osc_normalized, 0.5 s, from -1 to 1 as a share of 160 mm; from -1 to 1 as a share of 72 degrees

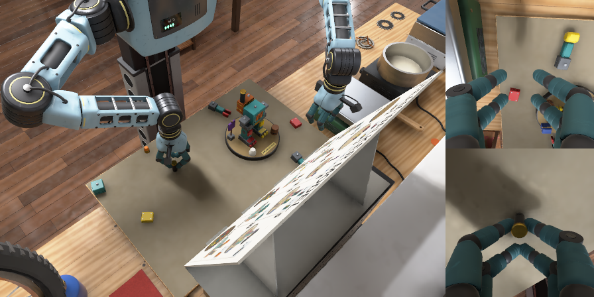R 332 -220 906, 0 0 -100, -69 -73 0, 9, tips 18 -13 130, 19 12 130, -19 6 128, -19 -5 128. L 553 169 986, 0 0 -100, 3 -100 0, 31, tips 19 24 131, 19 -24 131, -19 -23 131, -19 23 131. Base. Camera 853 -526 1796, -42 40 -81, 67 74 2

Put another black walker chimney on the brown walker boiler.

[0.016, 0.195, 0.518, 0.002, -0.002, -0.028, 1.00, 0.000, 0.031, -0.023, 0.000, -0.040, -0.044, 0.000, -0.034, -0.032, 0.000, 0.034, -0.032, -0.002, -0.001, 0.001, 0.000, 0.000, 0.000, 0.44, 0.000, 0.000, 0.000, 0.000, 0.000, 0.000, 0.000, 0.000, 0.000, 0.000, 0.000, 0.000, 0.000, 0.000, 0.000]
